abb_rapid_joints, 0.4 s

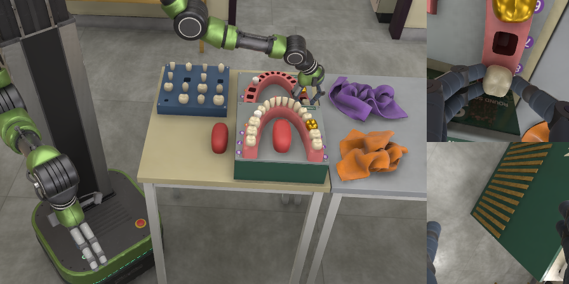R joints 0 15 88 0 -112 0, 618 -220 162, 53 0 -85, 85 0 53, 126, tips 0 -75 146, 12 74 147, -12 74 147. L joints 49 28 51 -10 -40 -163, 474 690 61, 1 -1 -100, 49 87 0, 25, tips 0 22 145, 12 -20 146, -12 -21 146. Torso joints 767. Base. Camera 1276 -369 1153, -55 44 -71, 62 79 1
T_ROB_R: MoveAbsJ [0.1,15.5,88.2,0.1,-111.8,-0.1], vmax, fine, tool0;
T_ROB_R: g_MoveTo 126.1;
T_ROB_R: Set_thumb [0.0,-74.8,145.6];
T_ROB_R: Set_index [11.5,73.6,146.7];
T_ROB_R: Set_middle [-11.5,73.6,146.7];
T_ROB_L: MoveAbsJ [49.0,28.2,51.5,-10.4,-40.5,-162.9], vmax, fine, tool0;
T_ROB_L: g_MoveTo 25.3;
T_ROB_L: Set_thumb [0.0,21.6,144.7];
T_ROB_L: Set_index [11.5,-20.3,146.1];
T_ROB_L: Set_middle [-11.5,-21.3,146.2];
Set_torso [767.1];
Set_base [0.0,0.0,0.0];

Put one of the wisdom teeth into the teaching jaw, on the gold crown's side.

T_ROB_R: MoveAbsJ [0.1,15.3,88.4,0.1,-111.9,-0.2], vmax, fine, tool0;
T_ROB_L: MoveAbsJ [47.7,20.6,70.5,-19.4,-55.7,-150.8], vmax, fine, tool0;
T_ROB_L: g_MoveTo 39.1;
T_ROB_L: Set_thumb [0.0,29.0,144.8];
T_ROB_L: Set_index [11.5,-27.7,146.1];
T_ROB_L: Set_middle [-11.5,-28.1,146.2];
